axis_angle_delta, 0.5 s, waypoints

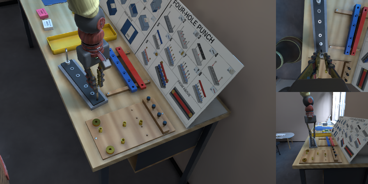R 550 218 107, 6 1 -100, 99 10 6, 15. Camera 264 -408 869, 39 52 -76, 85 -51 9

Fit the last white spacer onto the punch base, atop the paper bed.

position: -0.1 -0.1 -1.4; rotation: -0.19 0.98 0.00 1.7; gripper: 0.8
